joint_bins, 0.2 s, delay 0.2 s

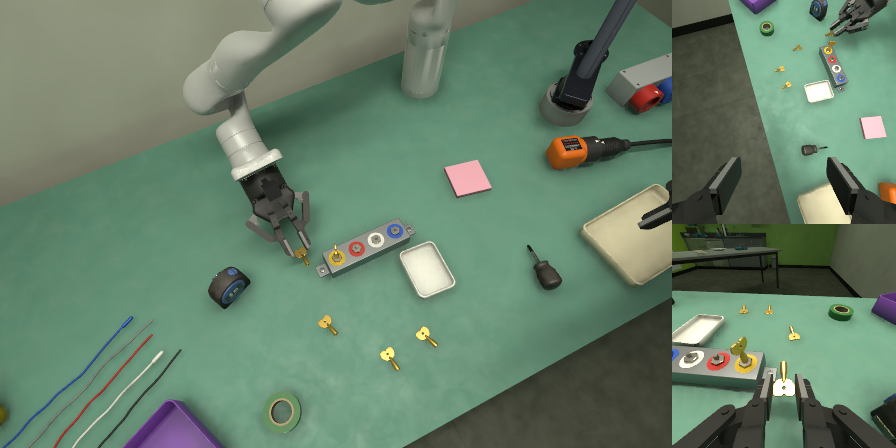R joints -8 65 41 101 85 -95 -22, 593 -368 63, 45 74 -50, 85 -52 0, 24. L joints 14 14 -5 96 -16 53 44, 507 109 309, 23 -33 -92, -81 -58 0, 85. Camera 814 -117 728, -38 -26 -89, -47 88 -6

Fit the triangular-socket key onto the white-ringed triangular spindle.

140 111 138 138 135 139 124 44 128 128 128 128 128 128 128 255
